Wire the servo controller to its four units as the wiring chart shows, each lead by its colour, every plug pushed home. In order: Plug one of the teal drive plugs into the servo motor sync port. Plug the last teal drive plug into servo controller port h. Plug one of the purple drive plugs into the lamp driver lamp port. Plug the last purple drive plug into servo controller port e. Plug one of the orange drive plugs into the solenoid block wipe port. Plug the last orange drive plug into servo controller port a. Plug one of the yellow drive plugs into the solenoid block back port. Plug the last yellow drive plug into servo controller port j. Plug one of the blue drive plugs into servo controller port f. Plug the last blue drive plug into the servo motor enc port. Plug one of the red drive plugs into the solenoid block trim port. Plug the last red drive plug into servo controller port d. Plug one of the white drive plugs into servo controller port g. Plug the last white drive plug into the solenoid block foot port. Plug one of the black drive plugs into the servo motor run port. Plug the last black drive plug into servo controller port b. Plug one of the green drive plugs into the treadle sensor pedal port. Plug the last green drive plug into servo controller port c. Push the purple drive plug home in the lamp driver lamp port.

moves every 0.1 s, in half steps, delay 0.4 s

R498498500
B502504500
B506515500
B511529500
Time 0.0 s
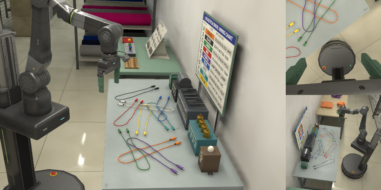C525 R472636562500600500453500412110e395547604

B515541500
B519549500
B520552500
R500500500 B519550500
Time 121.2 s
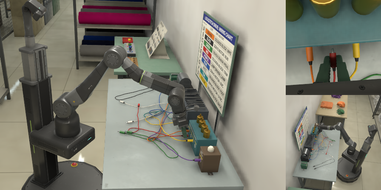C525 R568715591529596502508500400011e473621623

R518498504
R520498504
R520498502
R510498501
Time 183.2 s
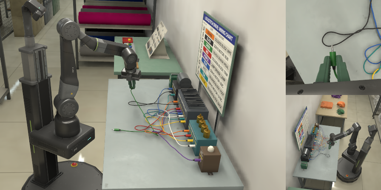C525 R497691688510596527593500464011e411593644

R552508607502546498500
R552510605500544498500
R552508605500542498500
R552508605502540498500
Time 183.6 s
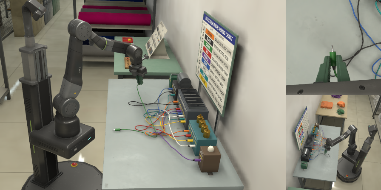C525 R509693711519596521574500432011e423596656

R551510603502538498500
R553514599502536500500
R559520596502534500500
R566530589502530498500
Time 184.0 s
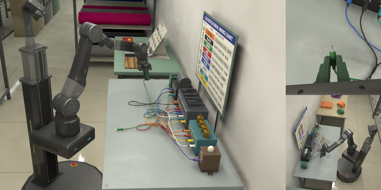C525 R521695734526596513548499412011e435604673

R569540577502526498500
R567548555502520498500
R561550532502514498500
R547540512502508498500
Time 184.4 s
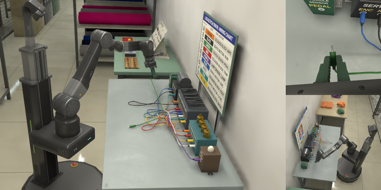C525 R534699756528596506522499403011e447618692

R534530503
R520518500
R510512501
R504504500
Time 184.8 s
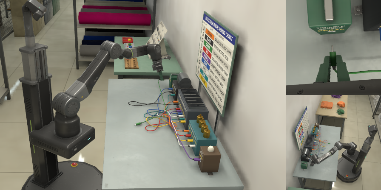C525 R549711766529596502508499400011e461641707

hold
hold
hold
hold
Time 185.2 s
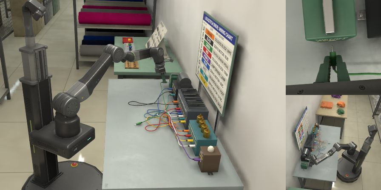C525 R552714767530595502508500400011e463644708

hold
hold
hold
R502498498
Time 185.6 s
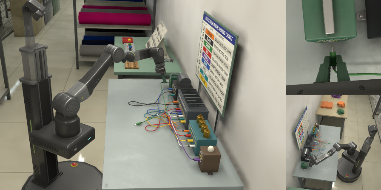C525 R552714766530595502508500400011e463644708

R506498499
R508498499
R510498499
R512498501
R512500501
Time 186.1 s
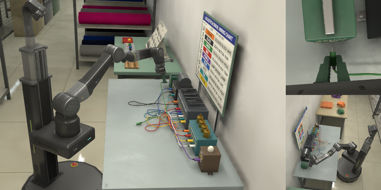C525 R552714766530595502508500400011e463644708

R514498501
R516498502
R518500502
R520500502
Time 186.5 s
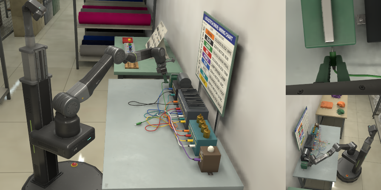C525 R555714766529596502508500400011e465647709

R518500502
hold
R504498500
R498498500
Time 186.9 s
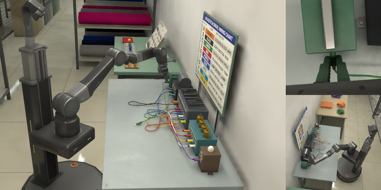C525 R557714767528596502508499400011e467651710

hold
hold
R498498498
hold
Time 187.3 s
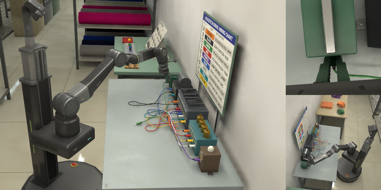C525 R557714767528596502508499400011e468652710

hold
hold
hold
hold
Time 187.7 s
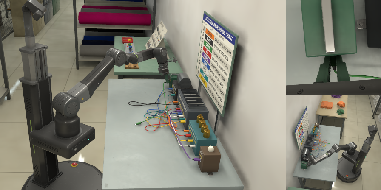C525 R557714767530596502508500400011e467650709

R498498500
hold
R498498500500500500510
hold
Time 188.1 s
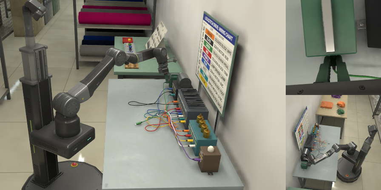C525 R557714767530595502508500400011e467650709

hold
hold
hold
hold
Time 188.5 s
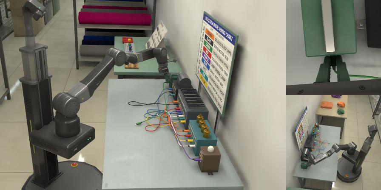C525 R557714767530596502508500400011e467650709

R496494498
R492482497
R487470493
R478458482502494500500
